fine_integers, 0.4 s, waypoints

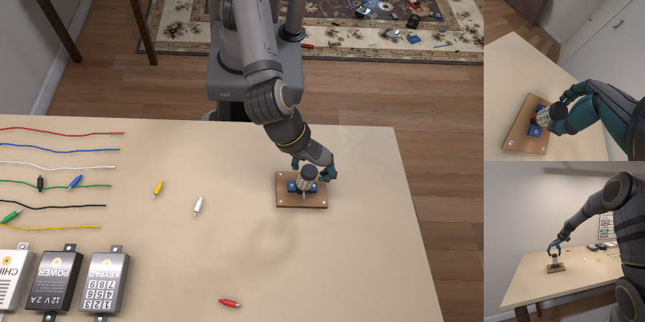R 490 160 106, 1 0 -100, 32 95 0, 44, tips 13 11 105, 20 68 105, 6 68 105. Base. Camera 786 17 677, -48 0 -88, -4 100 2
49019,15961,10649,5075,30928,29,4399,1283,1126,10487,1993,6780,10540,583,6792,10546,0,0,0

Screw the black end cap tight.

49047,16061,10627,4937,31023,104,3512,1283,1626,10487,1993,6280,10541,583,6292,10546,29,39,0
